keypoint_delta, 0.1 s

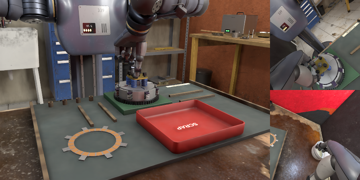R -341 -28 505, 0 100 0, 1 0 -100, 96, tips 15 -12 123, 21 106 124, 4 106 125, -13 107 122, -28 104 102. L 1 158 648, -1 100 0, 34 0 -94, 6, tips 15 -31 124, 15 -62 126, 6 -44 74, -10 -40 66, -21 -39 60. Camera 268, 1 31 95, 100 -2 0

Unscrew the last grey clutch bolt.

R500499500 L500500500490501505513501495t500496500i501506500m500500500r500500500l500500500
